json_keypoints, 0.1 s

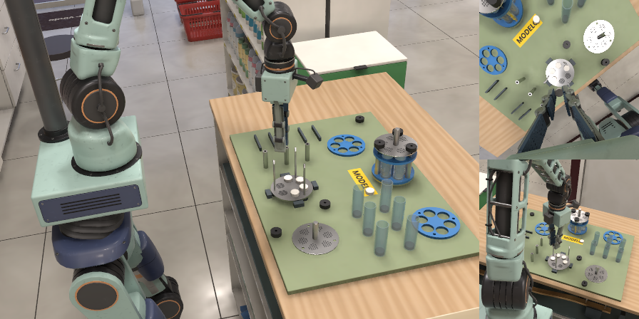R 417 5 149, 0 1 -100, -46 -89 -1, 18. Base. Camera 148 -1032 832, 13 82 -56, 98 -20 -7
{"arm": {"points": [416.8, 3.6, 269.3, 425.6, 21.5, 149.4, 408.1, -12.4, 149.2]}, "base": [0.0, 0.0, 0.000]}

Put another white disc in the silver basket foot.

{"arm": {"points": [409.4, -23.4, 268.3, 417.2, -10.5, 148.3, 401.1, -36.5, 148.3]}, "base": [-0.1, 0.1, 0.000]}
